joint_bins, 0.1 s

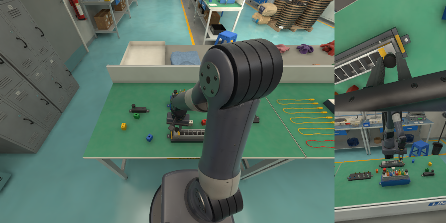R joints -17 27 111 0 42 -156, 384 100 90, -1 0 -100, 13 99 0, 23. Torso joints 494. Base. Head 0 52. Camera 16 154 713, 62 0 -78, 0 -100 0

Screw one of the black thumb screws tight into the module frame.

128 128 128 127 128 166 34 128 128 128 128 128 128
